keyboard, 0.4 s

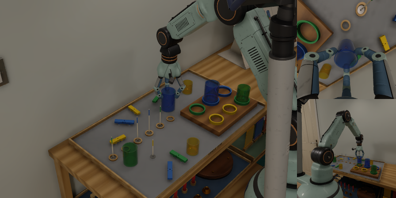R 74 858 1246, 0 100 0, -89 0 45, 52, tips 0 -36 147, 29 17 146, -29 17 146. Base. Camera 948, 0 58 81, 100 1 0

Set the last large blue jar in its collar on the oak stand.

> d12 r67 w3 e5 x15
